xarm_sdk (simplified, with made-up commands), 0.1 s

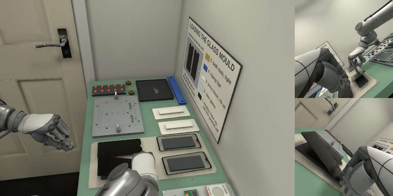R 648 -67 8, 18 44 -88, 3 89 45, 0, tips 22 47 87, 19 51 134, 7 47 80, -11 44 72. L 424 -11 94, 59 -13 -80, -78 16 -61, 0, tips 17 -42 134, 18 -57 136, 7 -48 68, -11 -47 60. Base. Camera 580 -499 611, 14 80 -58, 99 -15 2
right.set_servo_cartesian([648.3, -67.5, 7.9, 152.7, 8.3, 173.6])
right.set_gripper_position(0)
right.move_thumb(22.4, 47.3, 86.7)
right.move_index(18.6, 50.9, 134.2)
right.move_middle(6.6, 46.9, 80.4)
right.move_ring(-10.8, 43.7, 71.6)
left.set_servo_cartesian([424.0, -11.1, 93.9, -142.7, -0.5, -101.9])
left.set_gripper_position(0)
left.move_thumb(17.1, -42.0, 134.5)
left.move_index(17.7, -56.8, 136.0)
left.move_middle(6.7, -48.3, 67.7)
left.move_ring(-10.7, -47.0, 60.0)
base.move(0.0, 0.0, 0.0)

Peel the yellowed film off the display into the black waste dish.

right.set_servo_cartesian([644.1, -65.5, 3.5, 153.3, 7.9, 173.9])
right.set_gripper_position(1)
right.move_thumb(22.6, 47.9, 86.9)
right.move_index(17.8, 47.0, 132.8)
right.move_middle(6.5, 46.7, 80.4)
right.move_ring(-10.8, 43.3, 71.7)
left.set_servo_cartesian([450.6, 22.3, 109.0, -143.2, -0.1, -91.9])
left.set_gripper_position(3)
left.move_thumb(19.2, -62.2, 127.3)
left.move_index(21.6, -35.8, 127.0)
left.move_middle(6.7, -48.3, 67.6)
left.move_ring(-10.6, -47.0, 60.0)
base.move(0.0, 0.1, 0.0)
